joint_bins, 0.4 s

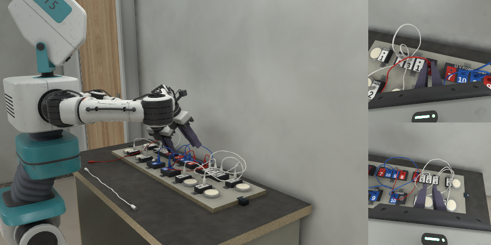R joints 91 55 -89 116 59 -76 65, 554 -234 180, 58 -1 -82, 0 -100 2, 18. L joints 79 13 -94 74 46 -80 90, 645 103 60, 53 24 -81, 39 -92 -2, 11. Torso joints 356. Base. Camera -234 -1322 554, 55 81 -21, 82 -56 -3

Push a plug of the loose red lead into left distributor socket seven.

128 128 128 128 128 128 128 37 128 128 128 128 127 128 129 51 128 128 128 128
